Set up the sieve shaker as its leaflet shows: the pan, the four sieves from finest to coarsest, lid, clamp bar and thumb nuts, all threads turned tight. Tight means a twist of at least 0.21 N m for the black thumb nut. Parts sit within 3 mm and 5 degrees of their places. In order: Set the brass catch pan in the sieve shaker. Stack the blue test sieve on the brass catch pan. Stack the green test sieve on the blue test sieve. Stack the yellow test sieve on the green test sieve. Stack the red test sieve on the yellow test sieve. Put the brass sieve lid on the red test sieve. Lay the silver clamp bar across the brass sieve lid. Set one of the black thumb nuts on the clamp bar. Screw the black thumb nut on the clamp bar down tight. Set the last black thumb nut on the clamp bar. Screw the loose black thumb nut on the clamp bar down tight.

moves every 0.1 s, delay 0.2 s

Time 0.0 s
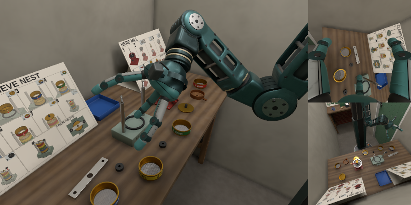C534 R486570338429566478458484589148t500416653i573542653m427542653e573564351

hold
R501501507501501500500t500506500i495497500m505497500
R503504518501503499500t500512500i490494500m510494500
R506507532502505499500t500511500i490494500m510494500
R508509543503507499500t500509500i491495500m509495500
R509511548504508498500t500506500i491495500m509495500
R509512549505510498500t500505500i492495500m508495500
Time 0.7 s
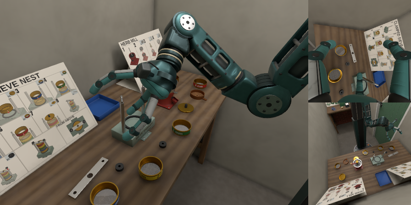C534 R479572346427566483462482591128t500427653i562536653m438536653e570563353

R510512548505511498500t500505500i497498500m503498500
R511512548506511498500t500506500i497498500m503498500
R511513548506512497500t500504501i490494500m510494500
R511514547506512497500t500498500i499499500m501499500
R511514547506513497500t500501500i501500500m499500500
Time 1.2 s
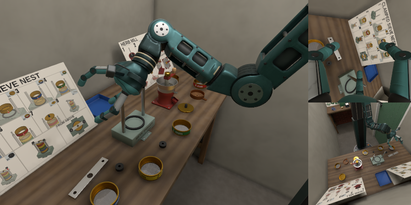C534 R462579367422563502481473594109t500437653i554531653m446531653e562560358

R511515548507514497500t500502499
R511514546507514497500
R510514543507514497500
R509512536506512498500
R506509526504508499500
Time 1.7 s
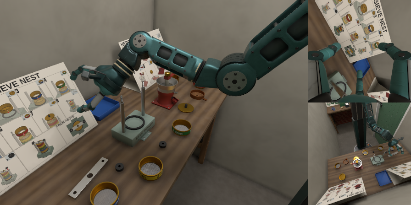C534 R446586388423557528506462592106t500439653i553530653m447530653e553554363

R503505514502505499500
R501501505
R500500500
hold
hold
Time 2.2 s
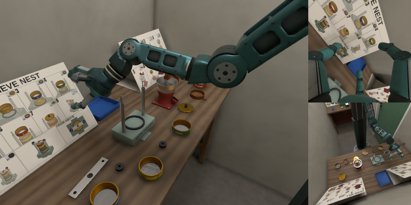C534 R439590397425553539516458589106t500439652i553531653m447531653e547550365

B500500497
B500500490
B500500479
R501500500 B500500469
R502500501 B500500459
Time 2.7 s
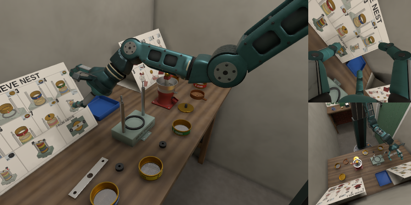C534 R441590400426553541518458589106t500439652i553531653m447531653e547550365

B500500450
B500500442
R501500500 B500500436
B500500430
R501499500 B500500425
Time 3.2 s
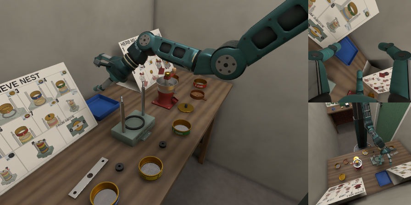C534 R455590430434553553534458584106t500439652i553531653m447531653e553550376

B500500422
B500500420
B500500419
B500500419
B500500421
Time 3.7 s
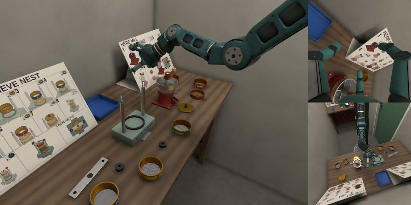C534 R488590471452553570556458571106t500439652i553531653m447531653e566550391

B500500425
B500500429
B500500435
B500500442
B500500450
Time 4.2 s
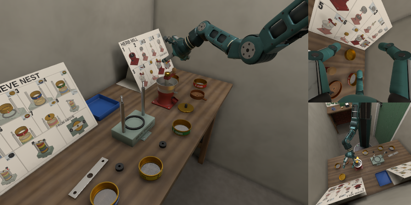C534 R531590501473553580574458553106t500439652i553531653m447531653e583550402

R499500499 B500500459
B500500468
B500500478
R499500500 B500500488
R498500499 B505500500
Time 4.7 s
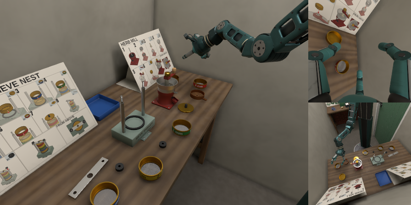C534 R558590512487553584581458540106t500439652i553531653m447531653e595550406

B517500511
B532501520
R498504505500500500500 B542501525
B543501524
B533501518
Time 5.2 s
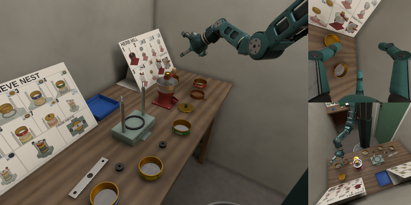C534 R551588518484553584580458542106t500439652i553531653m447531653e593550413

B516500509
hold
hold
hold
hold
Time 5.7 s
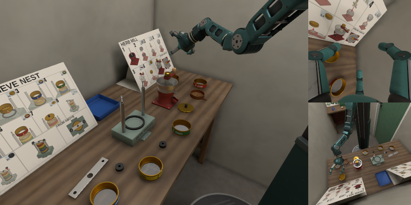C534 R540591528481553582578458546106t500439652i553531653m447531653e586550425

hold
hold
hold
hold
hold
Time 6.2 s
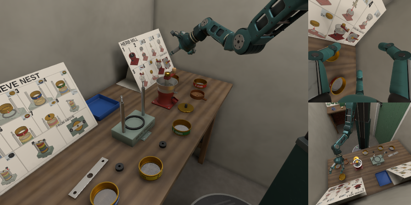C534 R540591528481553582578458546106t500439652i553531653m447531653e586550425

hold
R499505502e500503500
R499511502e500509500
R500516501e500516500
R501521499e500520500
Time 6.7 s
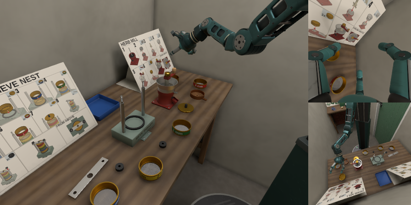C534 R540591527481553583578458545106t500439652i553531653m447531653e586550425

R501525499e500521500
R500524500e500521500
R499523501e500521500
R499521501e500521500
R500520500e500521500
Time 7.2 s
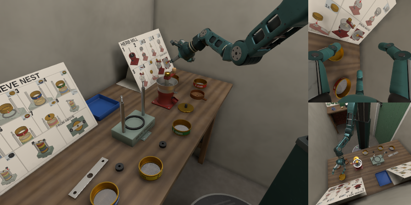C534 R541603527481553583578458545106t500439652i553531653m447531653e586560425

R500519499e500521500
R501520499e500521500
R500521500e500521500
R500521500e500521500
R500520500e500521500
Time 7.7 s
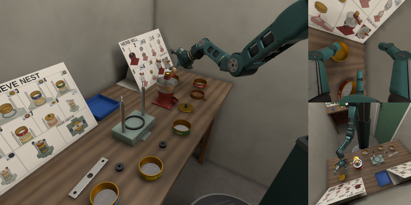C534 R540614527481553583578458545106t500439652i553531653m447531653e586572425

R500519500e500521500
R500515500e500521500
R500508500e500514500
hold
hold
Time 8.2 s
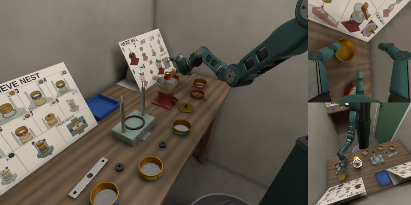C534 R540624527481553583578458545106t500439652i553531653m447531653e586583425

hold
hold
hold
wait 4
R491506501500499500500
R483512504500498500500
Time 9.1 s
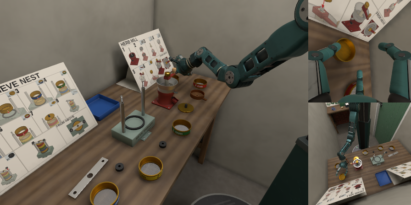C534 R540624527481553583578458545106t500439652i553531653m447531653e586584425

R484518509500498500500
R489523512
R494521512
R498515510
R500508505
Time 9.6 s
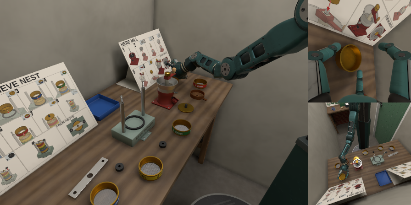C534 R534633531479553582577457547106t500439652i553531653m447531653e582579431

hold
hold
hold
Rt500507500m510495500
Rm511494500
hold
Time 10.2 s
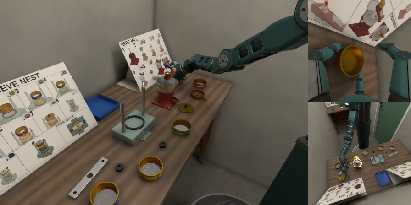C534 R533635533479553582577458547106t500439652i553531653m447531653e580572437

Rt500504500m509495499
Rt500508499m512493498
Rt500512499m514492498
Rt500515498m516491497
Rt500517498m517490497
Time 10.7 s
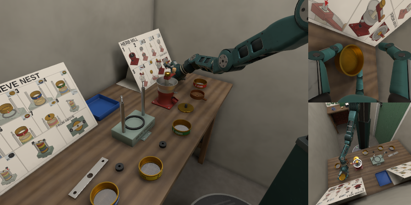C534 R533636533479553582577458547097t500443652i553531653m455526653e580572436

Rt500519498
hold
hold
R501487499
R503475496500499500500
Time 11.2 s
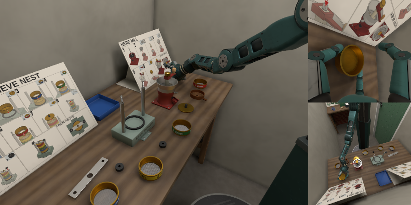C534 R533636533479553582577458547096t500446652i553531653m454526652e580572436

R509471488
R514472480501499501500
R520474472502498501500
R525478466503498501500
R528481462503498502500
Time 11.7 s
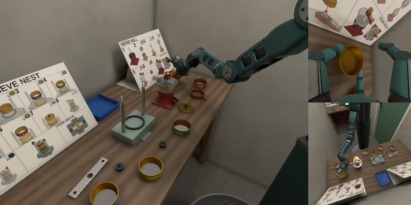C534 R537625528477553582577458548095t500446652i553531653m454526652e585583427

R529482460503497502500
R528482459503497502500
R527482459503497502500
R524482459502496501500
R521484456502496501500
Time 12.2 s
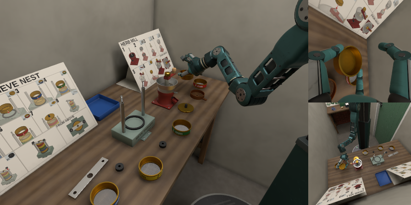C534 R552614508472549583576458550095t500446652i553531653m454526652e596596407

R515486454502495501500
R508488451502494501500
R498491450502493501500
R489495451501492500500
R481499453500491500500
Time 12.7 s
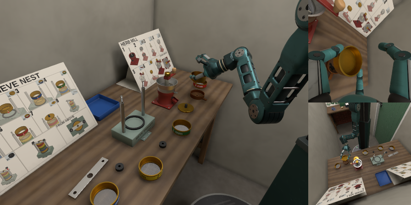C534 R563606484464546581572458555095t500446652i553531653m454526652e601601387

R474502457500491500500
R469504460500491499500
R465506463499491499500
R464508464499491499500
R463508465499491499500
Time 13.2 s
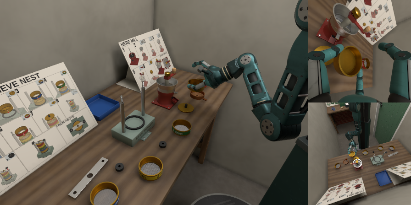C534 R552606458453545575562457565095t500446652i553531653m454526652e604601369

R463508465499491499500
R463508466499491499500
R463508466499491499500
R463508466499491499500
R462508465499490499500
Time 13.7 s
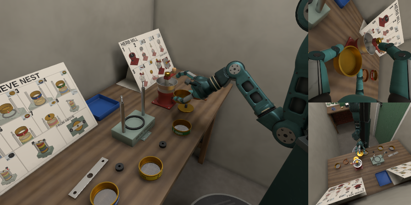C534 R533610438443548566550457575095t500446652i553531653m454526652e611600364

R462508465499490499500
R463508466498491499500
R463508466498491499500
R464508467499491499500
R466507468499492499500
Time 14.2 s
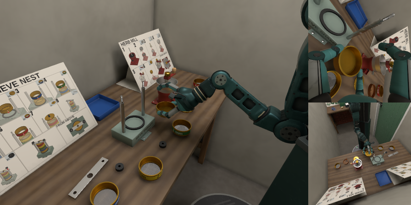C534 R513615419434550555536457583095t500446652i553531653m454526652e611601371

R472506474499493499500
R480504481499495499500
R489502490499497500500
hold
R500500499500499500500
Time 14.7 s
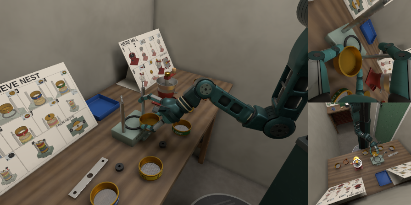C534 R497619403429553546525457587095t500446652i553531653m454526652e603602376

hold
hold
hold
hold
R492497507500500501500
R482495514501500503500
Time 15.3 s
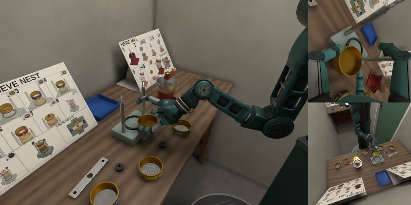C534 R496619402428553545523458588095t500446652i553531653m454526652e603602376

R475497519502500503500
R474501520502500503500
R478504516
R484505512501500502500
R491504506
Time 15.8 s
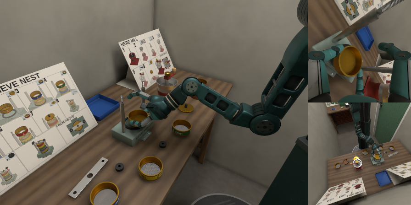C534 R485618409425548546525457587095t500446652i553531653m454526652e594601378

R497503502
hold
hold
R500500500
hold
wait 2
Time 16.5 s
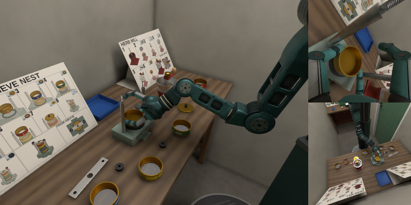C534 R481620412425547546526457586095t500446652i553531653m454526652e590601380

R501501500
R501502500
R500504500
R500505500
R500505500
R500504500
R500502500
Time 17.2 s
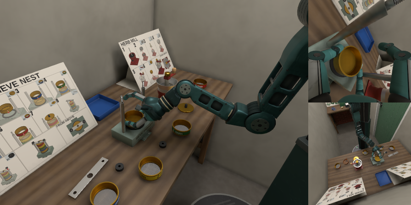C534 R481622412425547546526457586095t500446652i553531653m454526652e591601380

hold
hold
Rt500500501m502499500
Rt500499500m500500501
Ri501501500m499500500
Rt500500499i502501500m499500500
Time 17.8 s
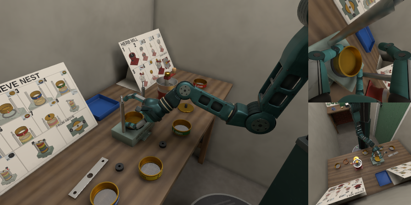C534 R481623412425547546526457586097t500445653i553531653m453527652e591601380

Rt500499500i503502500m499501500
Rt500498500i503502500m498501500
Rt500496500m497502500
R502500500t500497500i501500500
R508498496t500497500i499499500m496502500
R514496490i498499500
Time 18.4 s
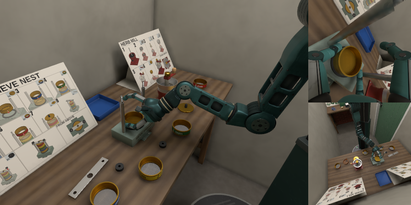C534 R481623412425547546526457586105t500441652i556532653m450529653e591601380

R520493486i497498500
R524489484
R528484481
R529481481
R523484484
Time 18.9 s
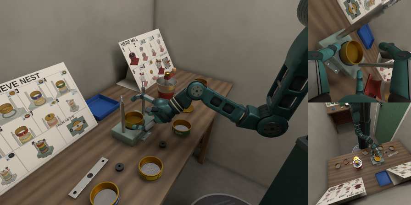C534 R491619406425547546526457586106t500439652i554531653m447531653e599602377

R515489490
R507495495
R502499499
hold
hold
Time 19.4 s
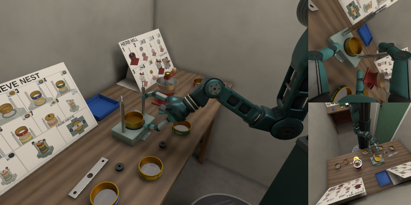C534 R501613400425547546526457586106t500439652i553531653m447531653e609601374

R500499500
R500495500e500495500
R500487500e500487500
R500479500e499481500
R500475500e498479501
R500475500e498479501
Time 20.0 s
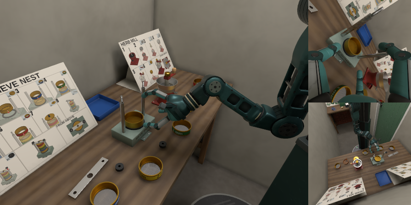C534 R501610400425547546526457586106t500439652i553531653m447531653e609599374

R500478500e499479500
R500485500e502479499
R500494500e503486499
R500499500
hold
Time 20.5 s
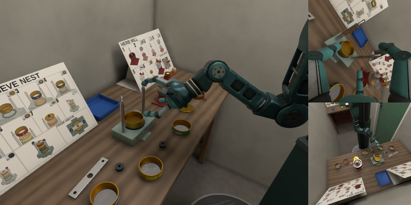C534 R501598400425547546526457586106t500439652i553531653m447531653e608588374

hold
hold
R496503491500497499500
R491507481500494499500
R486512469500491499500
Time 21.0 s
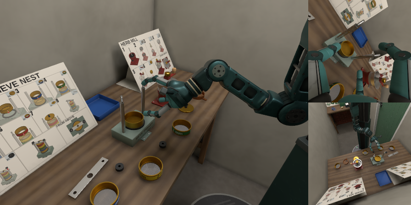C534 R501598400425547546526457586106t500439652i553531653m447531653e609586374

R483516461499489498500
R481518457499488497500
R480518456499487497500
R479518455499486498500
R480518455499486498500
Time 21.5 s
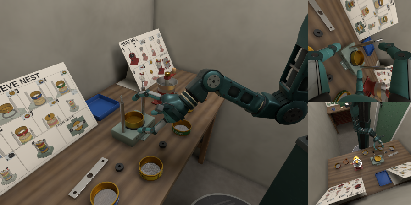C534 R494605382420550533510456589106t500439652i553531653m447531653e605587376

R480518456499486497500
R480517456499486497500
R479517455499486498500
R480518456499487498500
R481517458499488497500
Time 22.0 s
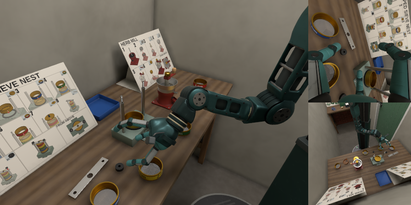C534 R483615357417554512485457589106t500439652i553531653m447531653e593586375

R483515462500488497500
R487511471499491498500
R492507482499494499500
R496503491
hold
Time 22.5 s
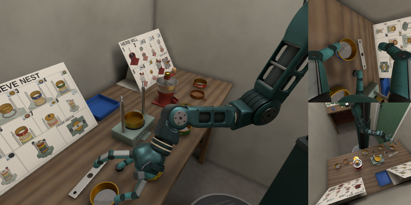C534 R474623336418557495465459584106t500439652i553531653m447531653e579583370

hold
hold
hold
R495508500
R490516499
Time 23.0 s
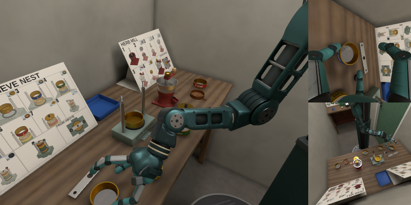C534 R473624333419557492463459583106t500439652i553531653m447531653e578583369

R487519499
R487520500
R488517500
R491512499
R496506499
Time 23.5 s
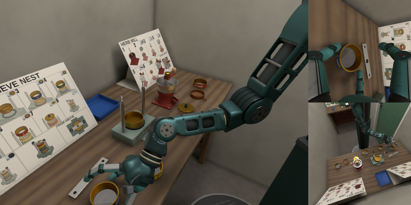C534 R468633333419558492463459583106t500439652i553531653m447531653e572581368

R499502500
hold
hold
Rt500507501m510494500
Rm511493500
Rt500506500
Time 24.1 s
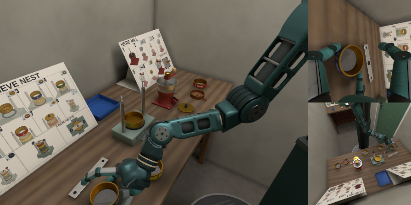C534 R466635332419557492463459583106t500439652i553531653m447531653e569579367

Rt500504499m508496499
Rt500507498m511494498
Rm514492498
Rm517490497
hold
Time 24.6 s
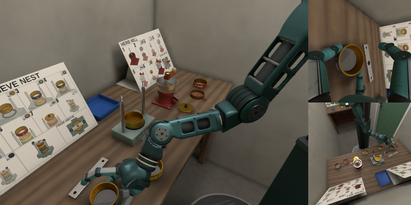C534 R466636332419558492463459583097t500443652i553531653m455526652e569579367

hold
hold
R501488501
R503477504500501500500
R508470514500504500500
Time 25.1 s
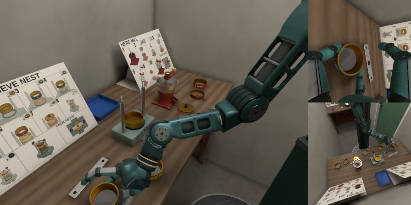C534 R466635332419558492463459583096t500441651i553531653m458524652e569579367

R514470525500507500500
R519475534500510500500
R522483539500511501500
R524486541500512501500
R524487541500512500500
